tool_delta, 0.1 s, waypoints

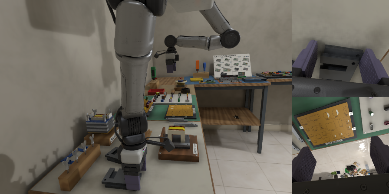R 153 125 1125, 0 100 0, 30 0 95, 94. L -51 358 456, 0 100 0, -20 0 -98, 73. Base. Camera 379, -2 25 97, 100 7 0

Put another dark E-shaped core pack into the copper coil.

R500500500500500501500 L500500499501500500460 B500500500
